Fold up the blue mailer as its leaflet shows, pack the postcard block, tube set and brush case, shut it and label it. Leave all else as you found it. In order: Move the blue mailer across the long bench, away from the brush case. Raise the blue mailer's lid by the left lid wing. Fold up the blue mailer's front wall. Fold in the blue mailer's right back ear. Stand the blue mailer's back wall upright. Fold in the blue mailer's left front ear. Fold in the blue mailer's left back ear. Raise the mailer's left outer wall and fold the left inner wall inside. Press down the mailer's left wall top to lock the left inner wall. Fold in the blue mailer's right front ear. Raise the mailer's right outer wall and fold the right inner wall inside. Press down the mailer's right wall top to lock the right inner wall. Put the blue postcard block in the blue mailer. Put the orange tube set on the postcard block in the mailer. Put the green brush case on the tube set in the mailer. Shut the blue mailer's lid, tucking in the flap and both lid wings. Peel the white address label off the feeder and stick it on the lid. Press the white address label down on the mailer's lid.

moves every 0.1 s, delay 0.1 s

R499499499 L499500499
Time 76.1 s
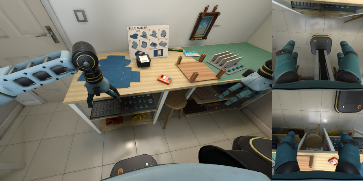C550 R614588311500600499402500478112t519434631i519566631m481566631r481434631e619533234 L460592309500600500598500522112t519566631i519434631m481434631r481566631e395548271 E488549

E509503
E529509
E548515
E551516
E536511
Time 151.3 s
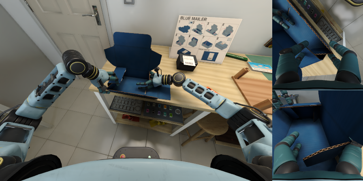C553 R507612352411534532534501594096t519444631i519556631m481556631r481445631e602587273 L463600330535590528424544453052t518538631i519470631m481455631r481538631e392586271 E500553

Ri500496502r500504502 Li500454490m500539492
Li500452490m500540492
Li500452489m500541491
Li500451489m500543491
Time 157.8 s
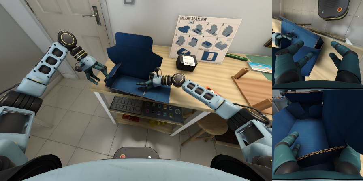C553 R507612352411533533535503593094t519444631i519554632m481556631r481442630e601588273 L449595340551584480414551493068t518541631i519458631m481480630r481542631e396573283 E500553

Rr500506502 L487501513510520503500m500486500e505484509
Ri500501500m500501501 L489501513510520502500m500486500e507489508
Rr500507502 L490502512510520501500m500488500e508492509
L491502512509520501500m500490500
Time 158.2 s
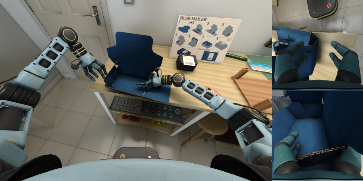C553 R507612352411533532535503594094t519444631i519555631m481557631r481442631e601587273 L444596344542588478414546521067t518541631i519458631m481465630r481542631e398567286 E500553

L491502512509520501500m500492500
Rr500508502 L494502509507515501500m500494500
Rm500500499
L498501502m500498500
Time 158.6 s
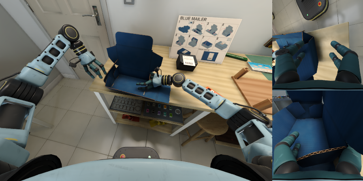C553 R507612352411533532535503594095t519444631i519556631m481557632r481442631e601587273 L441596347537590478420543542067t518541631i519458631m481456631r481542631e400565289 E500553

Ri500501500r500509502 Lm500500501
Rm500499500 L499501500500501500500m500501500
L500501500m500502500
Rr500510501 Lm500502500
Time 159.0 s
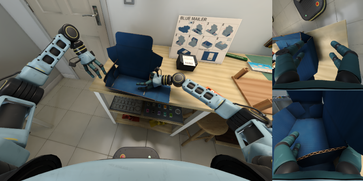C553 R507612352411533532535503594096t519444631i519557631m481557631r481442631e601587273 L440596348535591479422541547067t518541631i519458631m481454631r481542631e401565289 E500553

Ri500499500 Lm500502500
R499508500503500497500 Lm500503500
R499508500504500497500m500498501r500511502
R499508499506500497500 L501500502m500502501
R499507499507500496500 L503500506
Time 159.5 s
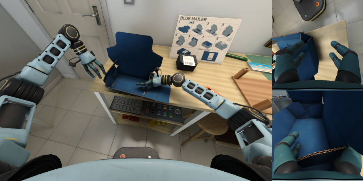C553 R507612352411533532535502594096t519444631i519557631m481557631r481442630e601587273 L440596348535591479422541548067t518541631i519458631m481457631r481542631e401565289 E500553

R499507499507500496500i500498500m500498500r500512503 L504500511500499500500
Rm500499500 L506501514
Rm500501500r500512503 L505501513499496500500
L503501506497490499500
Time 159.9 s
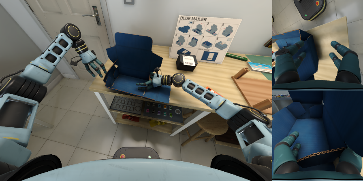C553 R507612352411533533535500594095t519444631i519556631m481555631r481443631e602587273 L441596351535591479422541547067t518541631i519458631m481459632r481542631e404564291 E500553

Ri500499501 L501502499495483498500
Rr500513503 L499502494493479498500m500499499
Ri500500501 L498503493492477497500
L498502492491476497500
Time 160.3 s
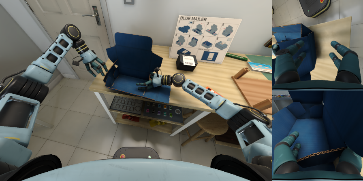C553 R507612352411533533535500594095t519444631i519556631m481556631r481443631e602587273 L442597352540590480417544533067t518541631i519458631m481459632r481542631e403565291 E500553

L498503492491476497500
Rr500513502 L499503492492477497500
L499503492492477496500e482506484
Ri500498500 L500503491493477494500
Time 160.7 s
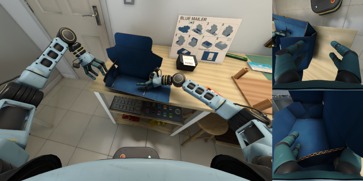C553 R507612352411533533534500594096t519444631i519557631m481557631r481443631e602587273 L442597349548586484413549505067t518541631i519458631m481458631r481542631e398568286 E500553

Rr500513502 L500503490493477493500
L501503490494477491500
Rr500514502 L501503489495478491500
L501503489495478490500
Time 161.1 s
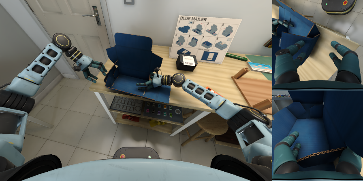C553 R507612351411533533534500594095t519444631i519556631m481557631r481443631e602587273 L442598347556582490417554482067t518541631i519459631m481458631r481542631e392571280 E500553

L501503489495478490500i500499500
L502503490495477490500
L503503490496477490500
L503504491498478490500
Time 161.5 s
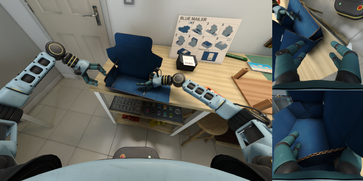C553 R507612352411533532534500594095t519444631i519556631m481557631r481444631e602587273 L443599344565576501431560459067t518541631i519458631m481458631r481542631e385573270 E500553

L504503491499478489500
L505503492500478489500
L506503492500478489500
L506503492501478489500
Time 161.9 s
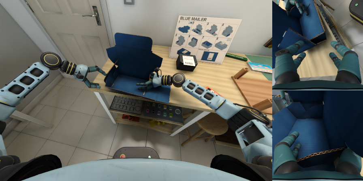C553 R507612352411533532534500594095t519444631i519556631m481557631r481444631e602587273 L445600341572567520454566441067t518541631i519458631m481458631r481542631e378573259 E500553

L505503492501480490500
L504502495500487493500
hold
hold
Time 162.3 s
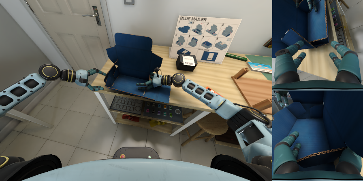C553 R507612352411533533534500594095t519444631i519556631m481557631r481444631e602587273 L446600339572559537476571433067t518541631i519458631m481458631r481542631e374568250 E500553

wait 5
Ri500500501 L500501501
hold
Rr500514503
L500500501
Ri500498500
hold
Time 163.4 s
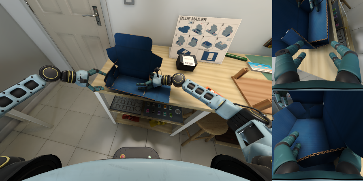C553 R507612352411533533534500594097t519444631i519557631m481557631r481444631e601587273 L447600339572558537478571433067t518541631i519458631m481458631r481542631e374568250 E500553

Ri500497500 L502500500
Rr500515502 L506500498500499500500
L510499497
L512499496500498500500
L513499497501499500500
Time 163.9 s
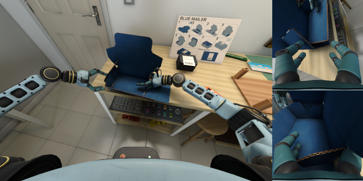C553 R507612352411533532534500594095t519444631i519555631m481557631r481444631e602587273 L448600338572558538479571433067t518541631i519458631m481458631r481542631e374568250 E500553

L511500501505501500500
Ri500500501 L509500506510503500500
L508501508513505500500i500501500
L508501510514506500500
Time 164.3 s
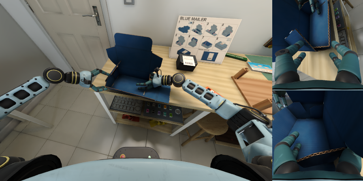C553 R507612352411533532534500594095t519444631i519555631m481557631r481444631e602587273 L451600338572557540479573435067t518541631i519458631m481458631r481542631e374569250 E500553

Ri500499500 L508501510512509500500e505510508
Rr500514502 L508501510510511501500
L508502510508512502500i500500501
L508502509506511502500t500500499
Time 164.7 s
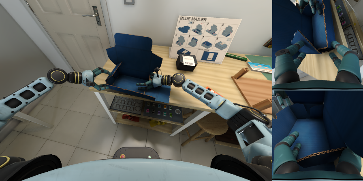C553 R507612352411533532534500594096t519444631i519557631m481557631r481444631e602587273 L454600341576550541473582449068t518542631i519458631m481458631r481542631e376572252 E500553

L506502506504508502500
hold
hold
hold
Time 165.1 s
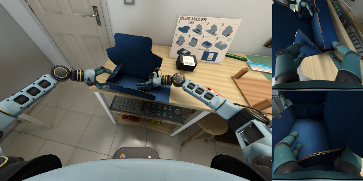C553 R507612352411533532534500594096t519444631i519556631m481557631r481444631e602587273 L456600343579550536466584457068t519542630i519458632m481458631r481542631e378576256 E500553

Lt500499501
hold
Ri500498500 L502501502501503504500
L505501503502508509500i500500499
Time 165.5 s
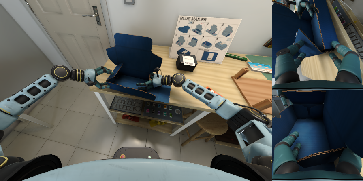C553 R507612352411533532534500594096t519444631i519556631m481557631r481444631e602587273 L456600343579550536466584458068t519542631i519458632m481458631r481542631e378576256 E500553

L507501503502512513500
L509501503502514515500
Ri500500501r500513502 L508501502503512515500
L508501501504510515500
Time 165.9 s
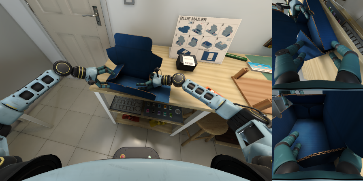C553 R507612352411533532534500594094t519444631i519555631m481557631r481444631e602587273 L458600343576558528452580464068t519542631i519458631m481458631r481542631e381577261 E500553

L507502500505508514500
L507502499505507514500
Ri500499500 L506502500503505514500
L506502501500503514500i500501501
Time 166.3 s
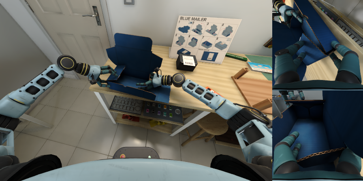C553 R507612352411533533534500594096t519444631i519556631m481557631r481444631e602587273 L460600343570567524438574472068t519542631i519457631m481458631r481542631e383576266 E500553

L505503502497501514500
L505504502496500513500
L505504503495499513500
L504504503496499513500i500501500
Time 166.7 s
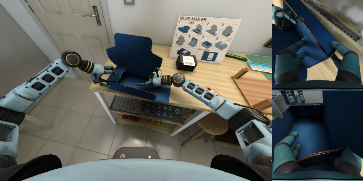C553 R507612352411533533534500594095t519444631i519556631m481557631r481444631e602587273 L462601343560577521427563475068t519542631i519458631m481458631r481543631e386575272 E500553

L504505503496499514500
L504505502496500514500r500498500
L503504502496500510500t499500500
hold
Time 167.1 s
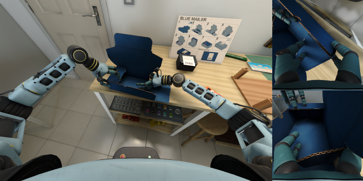C553 R507612352411533533534500594095t519444631i519556631m481557631r481444631e602587273 L463602344548586517419551472067t519542631i519459631m481458631r481543631e391574278 E500553

L501502502499499503500i500499500m500500501
hold
Lt500499500m500501501
Rr500513502 Lr500500501
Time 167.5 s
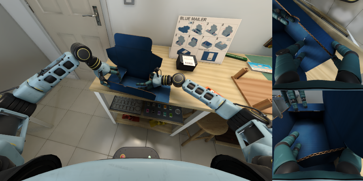C553 R507612352411533533534500594095t519444631i519556631m481557631r481444631e601587273 L463603344542590515415544471068t518543631i519459631m481457631r481542631e392573280 E500553

L499503501t500497500i500504500m500504500r500495500
L497505501499500502500t500494500i500510500m500510500r500490500
L496507501498500505500
L496508501498499506500t500495500m500511500
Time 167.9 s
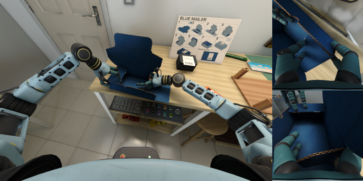C553 R507612352411533533534500594095t519444631i519556631m481557631r481444631e601587273 L463603344540590514415543471060t518540631i519463631m481458631r481538631e392573280 E500553

L496509500497499507500
L495510500497499507500m500508500
L494510500497501508500
L493508501497506510500t500493500i500507499m500512499r500493499
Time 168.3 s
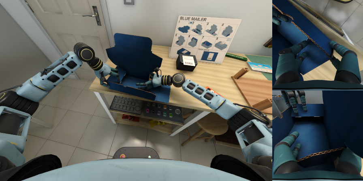C553 R507612352411533533534500594095t519444631i519556631m481557631r481444631e601587273 L461606343533594512412535469053t519537631i519468631m481462631r481533631e394573281 E500553

Rr500513502 L493506502498511511500r500492499
L493505503497513513500t500494500i500507499m500512499r500492499
L493505504497514513500i500502500m500509499r500497500
L493505505497515514500t499500500i500499500m500506499r500501500
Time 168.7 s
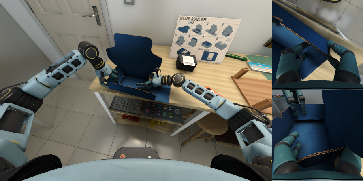C553 R507612352411533533535500594095t519444631i519556631m481557631r481444631e601587273 L459607343523597506405523479040t519531631i519474630m481466631r481526630e396571284 E500553

L494505506498515513500i500499500m500503500r500501500
L496505508499515512500t500501500m500499500
L500505509500514510500t501502500i500499500m500497500r500501500
L502505511500514509500t501501500
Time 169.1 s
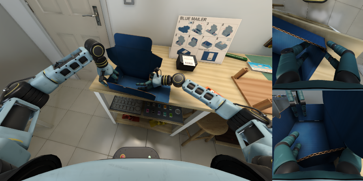C553 R507612352411533533535500594095t519444631i519556631m481557631r481444631e601587273 L458609345510600501401510495041t519531631i519473630m481465631r481526630e402569289 E500553

L503504511500514509500i500499500
L503504512500514509500r500501500
L504504510501513509500t499495500i500499501r500499501
L505505509502511509500
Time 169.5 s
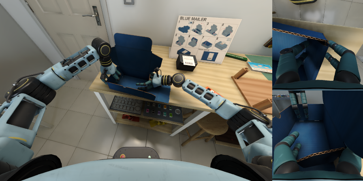C553 R507612352411533533535500594095t519444631i519556631m481557631r481444631e601587273 L459610348500600500401500511044t519532631i519471630m481463631r481527630e407568293 E500553

L505505506502510509500t499495500i500500501
L506505505503509510500t500496499i500510498m500510499r500492498
L506505504503508510500i500510498
L506505504503508510500t500495499i500512498m500511499r500491498
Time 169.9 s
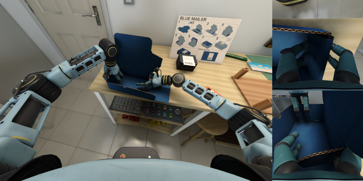C553 R507612352411533533535500594095t519444631i519556631m481557631r481444631e601587273 L460611350489599503403489523037t519526631i519473631m481467631r481523630e412566295 E500553

L505504504502507507500t500495499i500509498m500507499r500493499
L502503504500505502500t500495499i500509498m500506499r500493498
L500502503499503496500t500496499i500508498m500505499r500491498
L498501503498501492500t500496499i500508498m500505499r500489497
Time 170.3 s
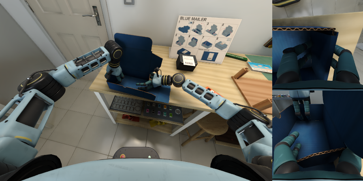C553 R507612352411533533535500594095t519444631i519556631m481557631r481444631e601587273 L461612352483598505406482529025t519522630i519480630m481476630r481521630e416566297 E500553

Rr500512502 L497501502497500490500t500496499i500508498m500505499r500488497
L496501502497500490500t500495499i500510497m500505499r500488496e490500496
L496502502497500489500i500512497m500506499r500487496
L496502502496501488500t500496499i500514496m500508498r500487496
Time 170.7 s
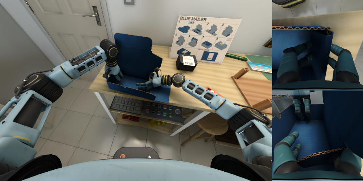C553 R507612352411533533535500594095t519444631i519556631m481557631r481444631e601587273 L461612352492600503405492530023t519519629i519480630m481479629r481518629e413567296 E500553

L495502502496501487500t500496498i500516494m500509497r500487495
L495502503495501486500t500495498i500518493m500511496r500486495
L495501503495500486500i500519493m500512496r500486495
L495501502495500486500t500496499i500520492m500512496r500486495
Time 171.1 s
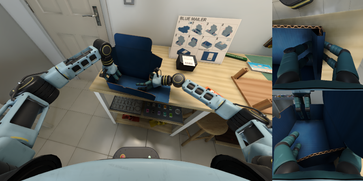C553 R507612352411533533535500594095t519444631i519556631m481557631r481444631e601588273 L460613352506600498405507530018t519516628i519481630m481481629r481514628e410568294 E500553

L496501502496500487500i500519492m500512496r500486495
Lt500497499r500487494
L498500501t500497499i500517492m500510496r500486494
Lt500496499m500509496
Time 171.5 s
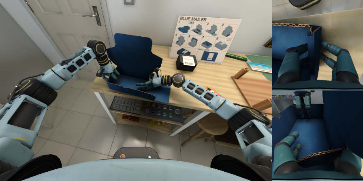C553 R507612352411533533535500594095t519444631i519556631m481557631r481444631e601587273 L459613352518598495406519529009t519513627i519487629m481486628r481511627e408569292 E500553

Lt500494498i500517491m500512494r500484493
Lt500490497i500521489m500515493r500479491
Lt500490497i500522488m500516492r500478490
R498504500503500497500 Lt500490497i500523488m500517492r500478489
R497498499502499499500 Lt500490496i500525485m500519490r500477487
R496496497501501499500i500500499 L500500499t500489495i500526484m500520489r500476486
